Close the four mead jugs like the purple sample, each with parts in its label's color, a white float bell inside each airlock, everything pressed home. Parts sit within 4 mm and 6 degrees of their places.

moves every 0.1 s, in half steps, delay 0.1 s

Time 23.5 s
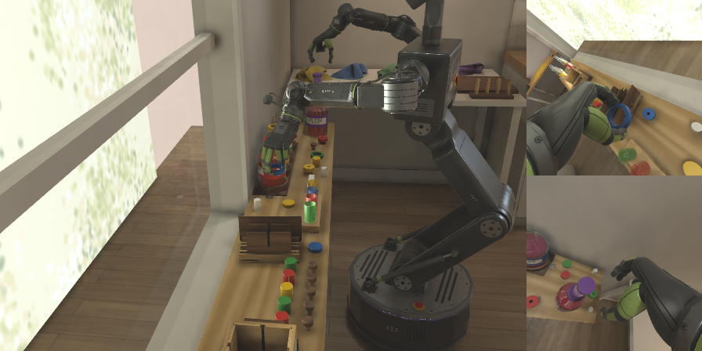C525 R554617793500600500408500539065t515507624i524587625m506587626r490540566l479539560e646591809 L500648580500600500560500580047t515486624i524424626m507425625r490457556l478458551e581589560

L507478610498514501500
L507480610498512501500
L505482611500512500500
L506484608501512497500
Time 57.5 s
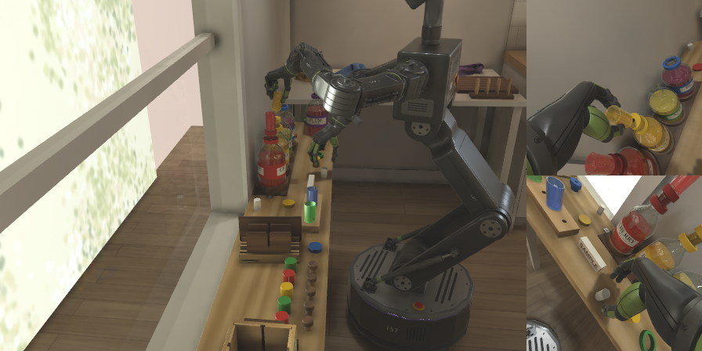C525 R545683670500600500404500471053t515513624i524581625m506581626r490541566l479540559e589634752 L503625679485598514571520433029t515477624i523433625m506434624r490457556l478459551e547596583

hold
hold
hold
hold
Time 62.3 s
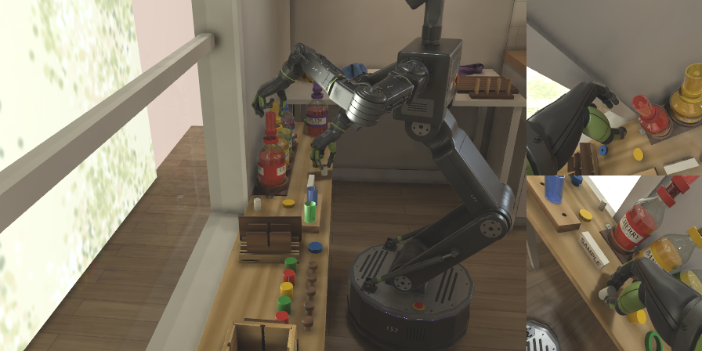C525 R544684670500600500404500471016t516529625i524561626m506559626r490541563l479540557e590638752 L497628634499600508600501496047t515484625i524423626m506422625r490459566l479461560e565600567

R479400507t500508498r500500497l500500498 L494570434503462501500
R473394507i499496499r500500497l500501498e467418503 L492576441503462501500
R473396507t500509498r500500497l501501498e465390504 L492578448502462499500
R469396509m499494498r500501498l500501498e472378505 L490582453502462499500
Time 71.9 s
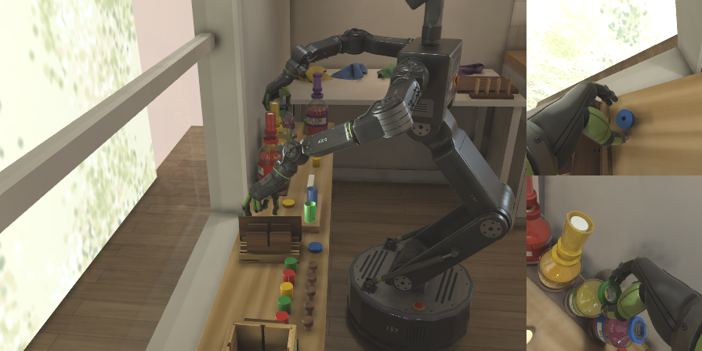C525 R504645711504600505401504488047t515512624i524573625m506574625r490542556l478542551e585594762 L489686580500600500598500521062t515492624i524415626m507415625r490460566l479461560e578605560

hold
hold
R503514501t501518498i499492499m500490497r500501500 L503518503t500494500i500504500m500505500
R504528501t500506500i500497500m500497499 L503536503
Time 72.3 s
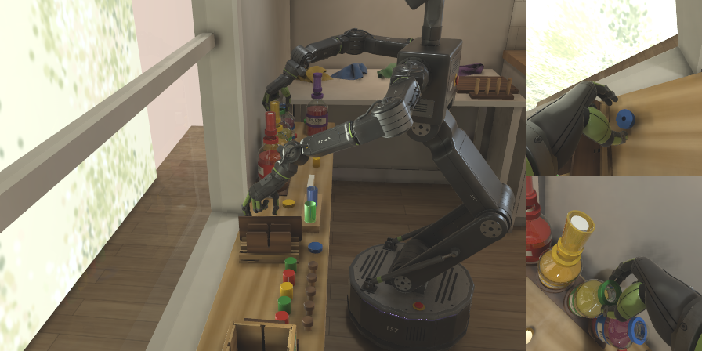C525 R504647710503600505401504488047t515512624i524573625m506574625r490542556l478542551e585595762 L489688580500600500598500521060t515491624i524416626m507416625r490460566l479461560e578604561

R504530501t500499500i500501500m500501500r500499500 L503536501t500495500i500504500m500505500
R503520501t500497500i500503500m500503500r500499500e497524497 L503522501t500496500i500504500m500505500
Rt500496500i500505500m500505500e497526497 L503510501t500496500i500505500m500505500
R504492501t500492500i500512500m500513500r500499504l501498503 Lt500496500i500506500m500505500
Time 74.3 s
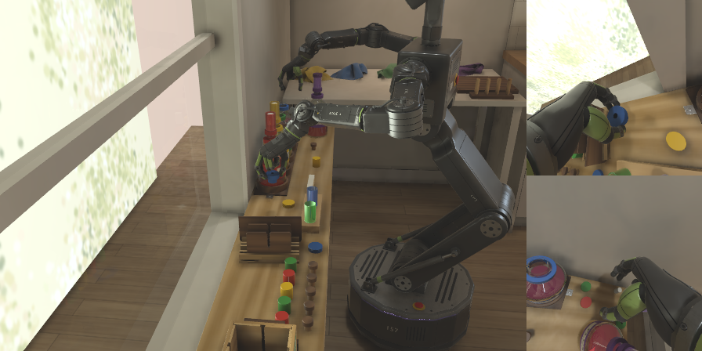C525 R521644780501600492412504548065t515507624i524587625m506587625r490540566l479540559e616597798 L499657602495600499598505520036t515480624i524430625m506429625r491459557l479459552e585605558

R527542594496526501500 L533424571r499499499l500499499
R530548591496526501500 L533426575501500502500
R530554587496526501500 L532430580499502503500
R532562580496526501500 L533436584r500498499l500500499
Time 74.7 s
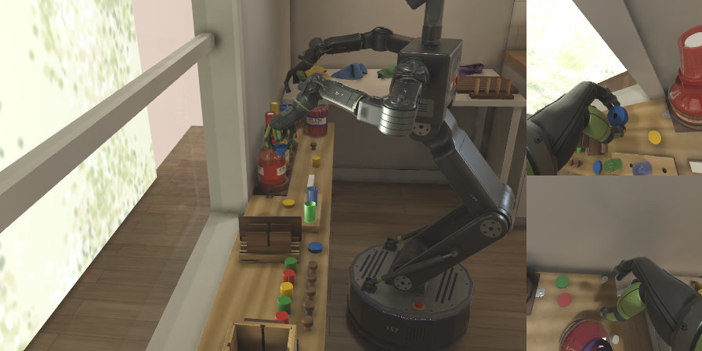C525 R527655800498599489424505564065t515507624i524587625m506587625r490540566l479540559e624602803 L506641617492600498598508520036t515480624i524430625m506429626r490458556l478458552e579604560

R537570570496526501500 L530440587499500503500
R541576558496526501500 L529446589499500503500
R544584540496526501500 L529452594499500503500
R545588520496524501500 L525458597499500503500e409462566
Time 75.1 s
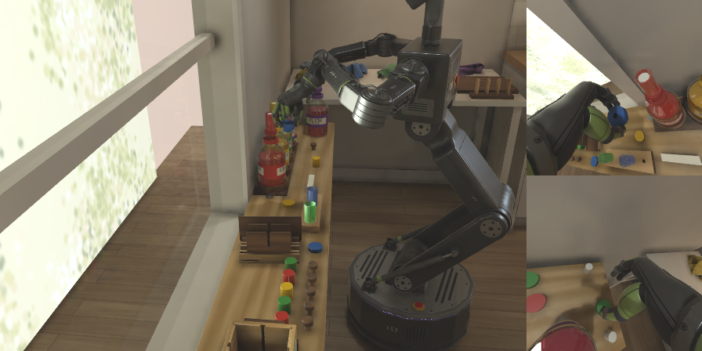C525 R536672812495599487438507578065t515507624i524587625m506587625r490540566l479540559e630610805 L513629637490599498597510520036t515480624i524430625m506429626r490456556l478458551e561599570

R540574505496520501500 L522466600499500503500e411452578
R530554496496516501500 L520470601499500503500
R517526494 L517478602499500503500
R505506496500502500500 L514484605499500504500e435448605
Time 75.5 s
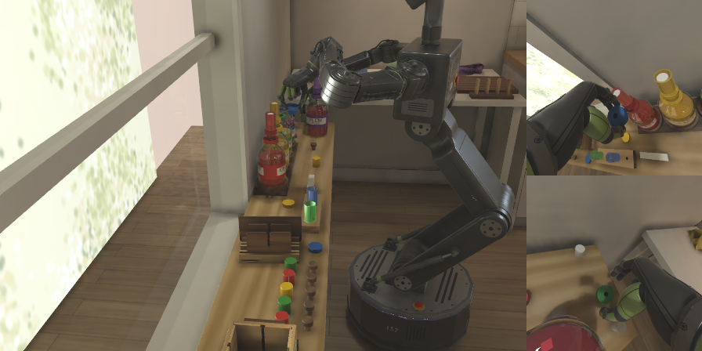C525 R542685813492599485447508585065t515507624i524587625m506587625r490540566l479540559e633615806 L517623659488599497597513520036t515480624i524430625m506429626r490456556l478458551e543589589

L510492607e453434608
L507496606501500504500e471424610
L503500605499500504500e484426612
L498504604e494432610
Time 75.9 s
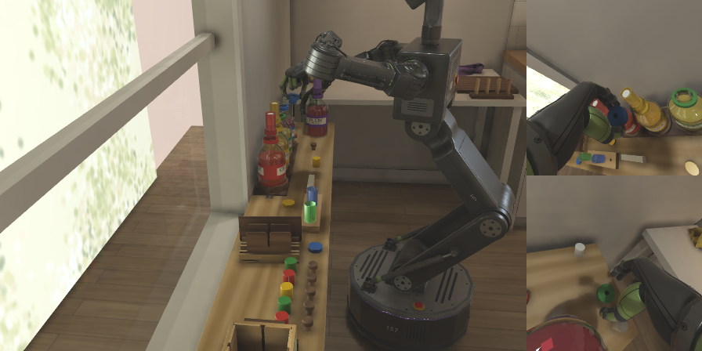C525 R542685813492599485447509585065t515507624i524587625m506587625r490540566l479540559e633615806 L518623683485599496597516521036t515480624i524430625m506429626r490456556l478458551e536573614

L496510603501500504500e495460612
L493514602501500504500e492488611
L491522601499502504500e493508608
R501498497 L486522600499502504500e498516604
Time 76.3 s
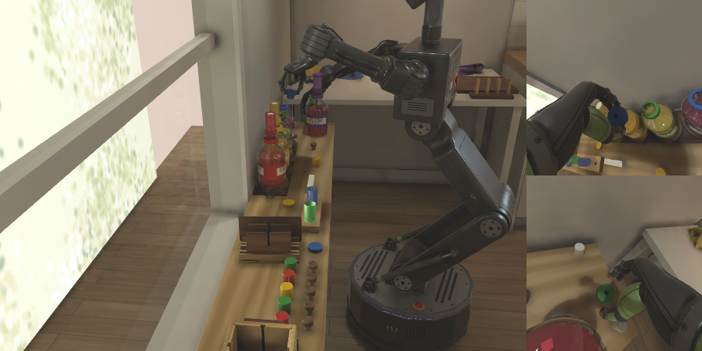C525 R542685813492599485447509585065t515507624i524587625m506587625r490540566l479540559e633615806 L517627706483598496596518520036t515480624i524430625m506429626r490456556l478458551e535568639

L484524599499500504500e504522602
L483526597501500504500e511524598
L483530597501502504500
L481530591500502506500
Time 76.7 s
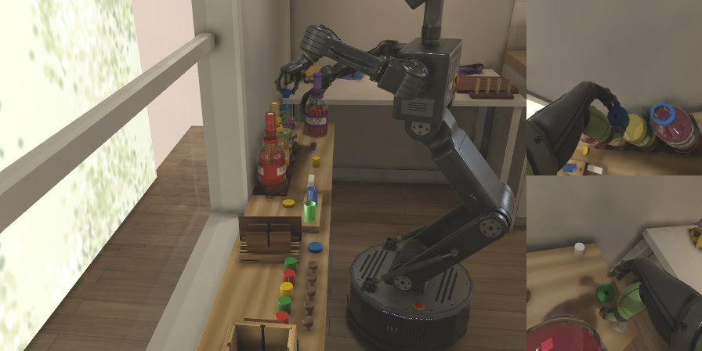C525 R542685813492599485447509585065t515507624i524587625m506587625r490540566l479540559e633615806 L514633729480598495596520520036t515480624i524430625m506429626r490456556l478458551e538574661

L481526574
L485518554
L492508526
hold
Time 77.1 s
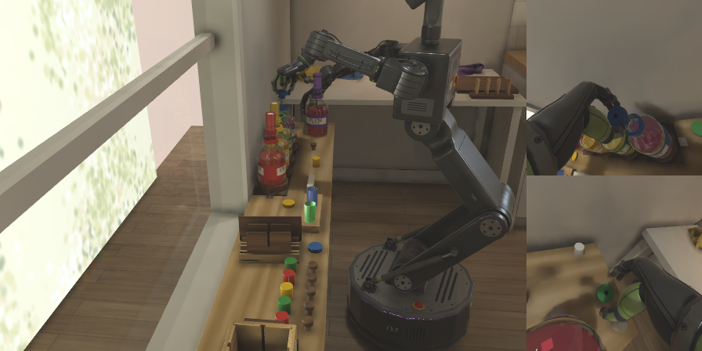C525 R542685813492599485447509585065t515507624i524587625m506587625r490540566l479540559e633615806 L511638742479598495596522520036t515480624i524430625m506429626r490456556l478458551e541580673

hold
L501498496501500502500
hold
hold
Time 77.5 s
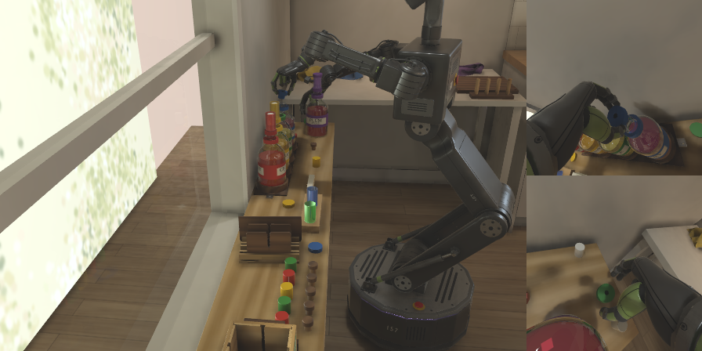C525 R542685813492599485447509585065t515507624i524587625m506587625r490540566l479540559e633615806 L511638742478597495595523520036t515480624i524430625m506429626r490456556l478458551e541580673

hold
R501498496 L500496494
hold
R501496496
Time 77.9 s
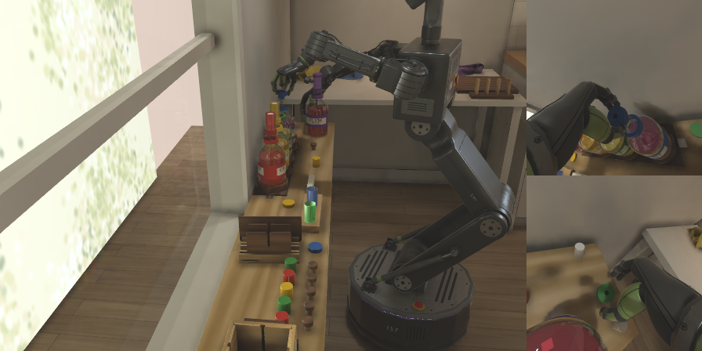C525 R542685812492599485447509585065t515507624i524587625m506587625r490540566l479540559e633615806 L511638741478597495595523520036t515480624i524430625m506429626r490456556l478458551e541579672

L501498496
hold
hold
L504508499497500499500
L504516499495498498500
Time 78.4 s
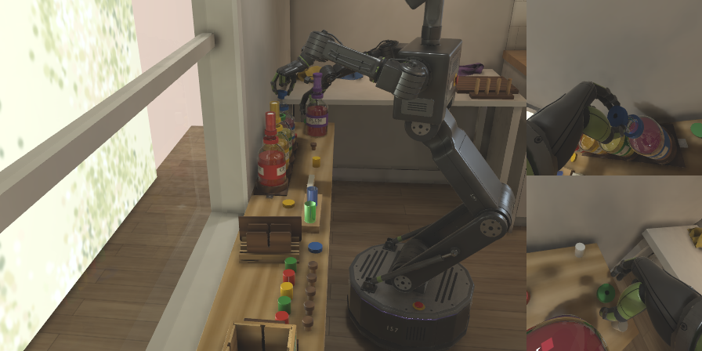C525 R542685812492599485447509585065t515507624i524587625m506587625r490540566l479540559e633615806 L511639741478597494595522520036t515480624i524430625m506429626r490456556l478458551e541580673

L504518499
L504514499
L508506499
L510500499501502496500
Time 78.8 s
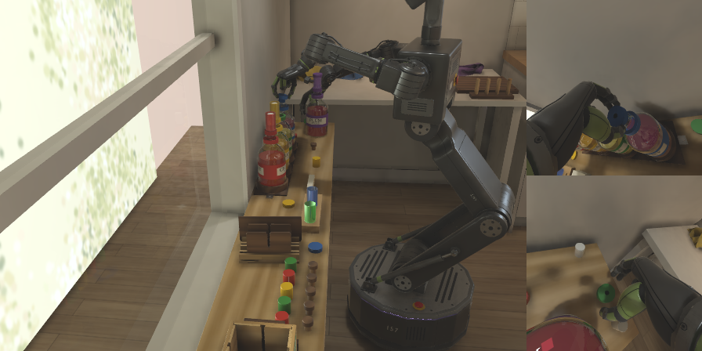C525 R542685812492599485447509585065t515507624i524587625m506587625r490540566l479540559e633615806 L512642741479597493595522520036t515480624i524430625m506429626r490456556l478458551e541582674

L503498497504502482500
L492500494507500472500
L490506495507500472500
L492508494505500479500
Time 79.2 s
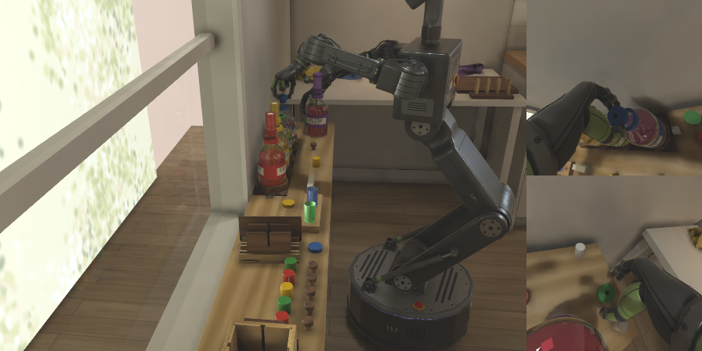C525 R542685812492599485447509585065t515507624i524587625m506587625r490540566l479540559e633615806 L511643741493600495598508520036t515480624i524430626m506429626r490456556l478458551e540583672

L494504496504500488500
hold
hold
hold
L501504496t500491498i499505499m500505498
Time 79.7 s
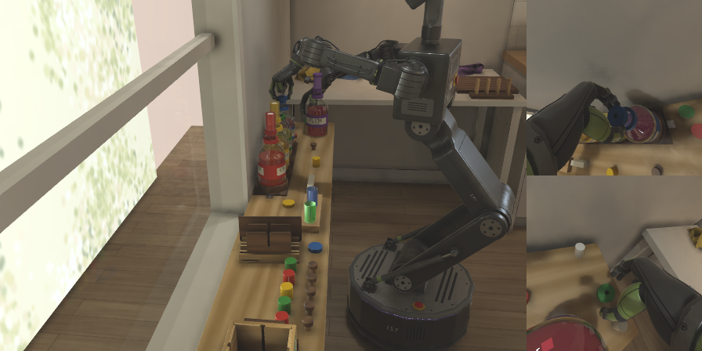C525 R542685812492599485447509585065t515507624i524587625m506587625r490540566l479540559e633615806 L510644741501600497598500520036t515480624i524430625m506429626r490456556l478458551e538585670

L501508496t499500500i500501500m500501500
L501510497t500502500i500498500m500498500
L501508497t500503500i500495500m500495500
L501502497t501509500i500488500m500488500r500501502l500501501
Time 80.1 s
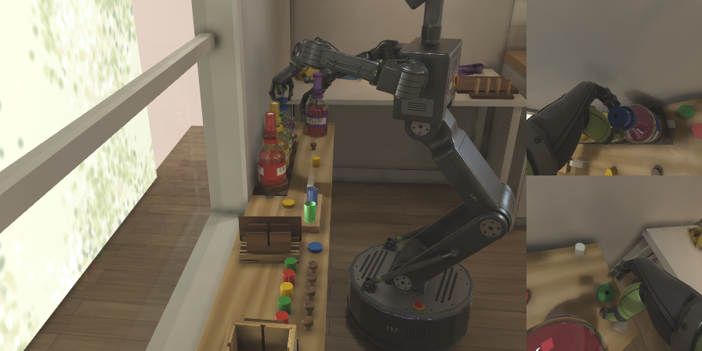C525 R542685812492599485447509585065t515507624i524587625m506587625r490540566l479540559e633615806 L510646741501600497598500520041t515483624i524427626m506427626r490456556l478458551e538586670

L501492497t501511500i500487500m500487500r500504504l501503503
L501470497t500506500m500492500r500501504l500501504
L504450499500502500500i500497500r500502504l500501503
L515454514498516501500r500500506l501500505
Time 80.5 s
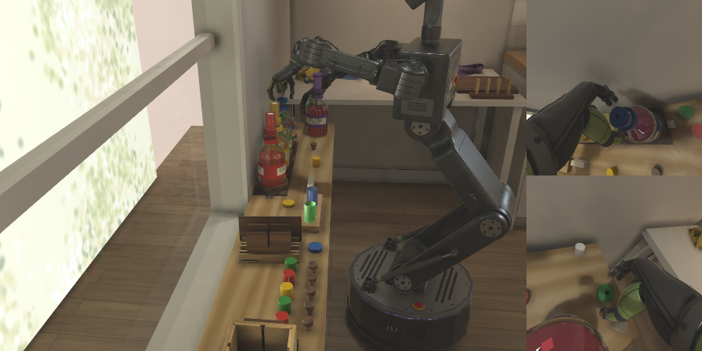C525 R542685812492599485447509585065t515507624i524587625m506587625r490540566l479540559e633615806 L511641741501600497598500520062t515492624i524415626m506415626r490459560l478460555e538584670

L530468532496530501500
R501498497 L539484539497536503500l501500504
L540496541497538503500r500500502
L539512537497538503500e507502514
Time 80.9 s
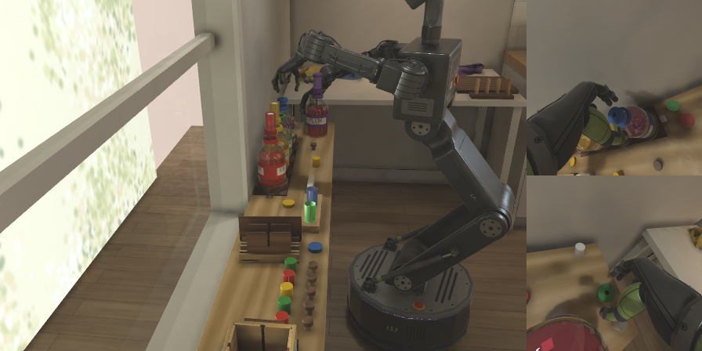C525 R542685812492599485447509585065t515507624i524587625m506587625r490540566l479540559e633615806 L518637749498600495600502494062t515491624i524415626m506415626r490459566l479461559e540582672

L537526534496538501500e505510515
L529536528498538501500e501514508
L524544526499536503500e498522505
L519548523499536503500
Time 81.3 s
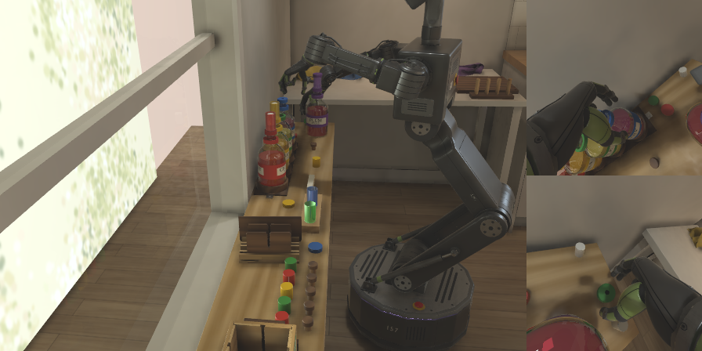C525 R542685812492599485447509585065t515507624i524587625m506587625r490540566l479540559e633615806 L525645756494600493594503466062t515491624i524415626m506415626r490459566l479461560e541584674

L514550521497538503500
L508552518497538503500
L507552519499536503500
L505552520499536503500
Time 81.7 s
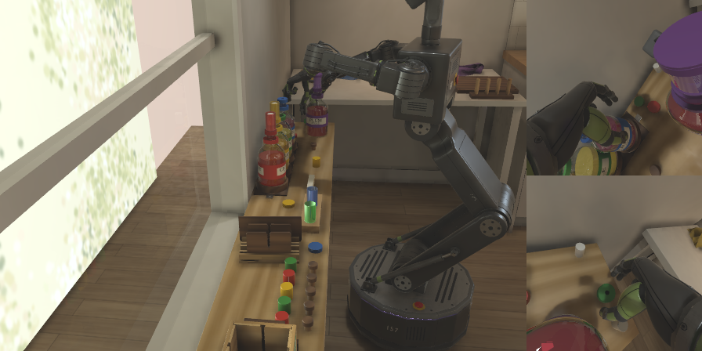C525 R542685812492599485447509585065t515507624i524587625m506587625r490540566l479540559e633615806 L527655761491599493583503444062t515491624i524415626m506415626r490459566l479461560e540589675

L502552518496536501500e500530506
L500552517497538503500e500530506
L498552518499538503500e500534506
L496552518499536503500
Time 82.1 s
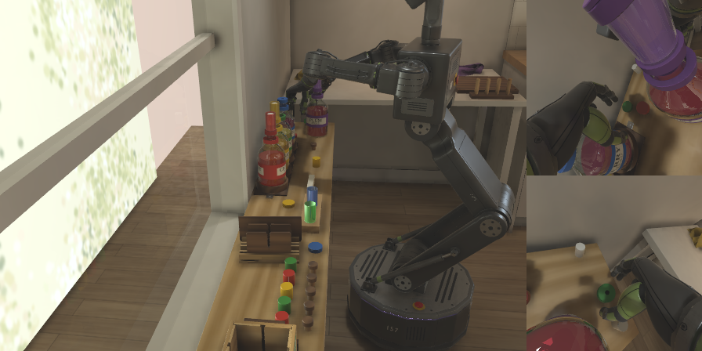C525 R542685812492599485447509585065t515507624i524587625m506587625r490540566l479540559e633615806 L527669766487599493560503420062t515491624i524415626m506415626r490459566l479461560e539598675

L494552519499536503500
L492550520499536503500
L491550518497538503500e508558506
L490550518497538503500e513574508
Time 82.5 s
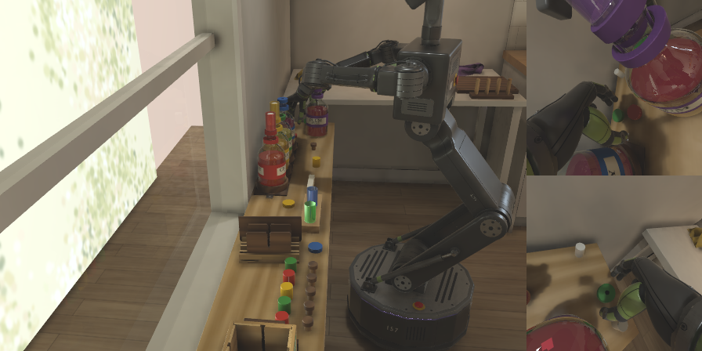C525 R542685812492599485447509585065t515507624i524587625m506587625r490540566l479540559e633615806 L525680771483599495536501407062t515491624i524415626m506415626r490459566l479461560e540608677

L490548518497536503500e521574512
L491540516499530503500e524560515
L493530511499522503500e523544517
L497514503501512502500e513526508
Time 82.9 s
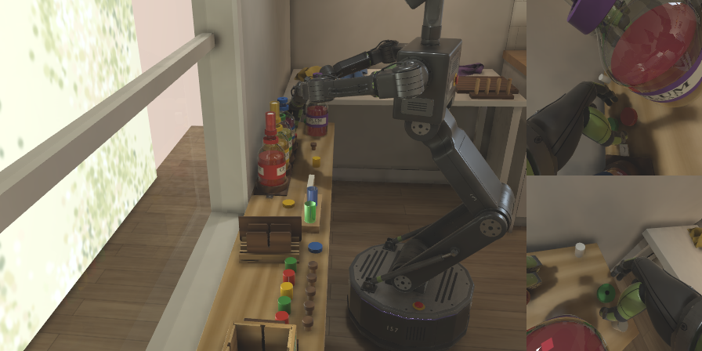C525 R542685812492599485447509585065t515507624i524587625m506587625r490540566l479540559e633615806 L523689775482598497516500401062t515491624i524415626m506415626r490459566l479461560e544619679

hold
hold
hold
L504516499500502500500t500494500i500504500m500505500
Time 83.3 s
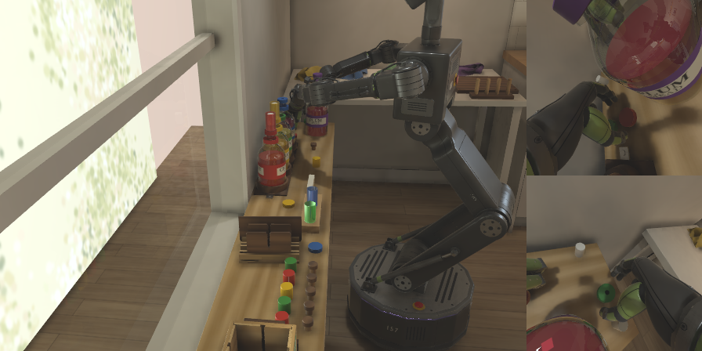C525 R542685812492599485447509585065t515507624i524587625m506587625r490540566l479540559e633615806 L523691776481598498512500401062t515491624i524415626m506415626r490459566l479461560e545622680

L506534500e521534512
L506534498500500500500t500495500i500504500m500505500e519534512
L503522497t500496500i500505500m500506500e514522510
L501510496t500496500i500505500m500506500e508512506
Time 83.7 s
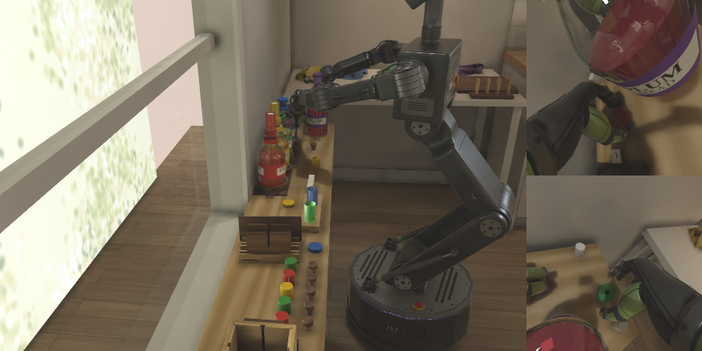C525 R542685812492599485447509585065t515507624i524587625m506587625r490540566l479540559e633615806 L523697776481598498512500401049t515485624i524421626m506422626r490459566l479461560e548628681

Lt500496500i500506499m500506499e504502505
Lt500496500i500506500m500506500
L501500496t500496500m500505500
Lt500496500i500505500m500505500
